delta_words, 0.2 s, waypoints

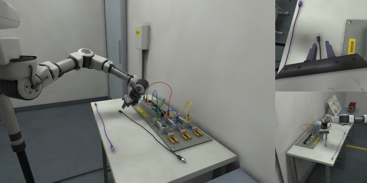R -73 425 929, -45 77 46, 73 1 68, 29. Base. Camera 1335, 0 33 94, 100 -1 0

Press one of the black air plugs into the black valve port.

R left 11 up 1 near 8 ccw 2 tipleft 1 B500500500
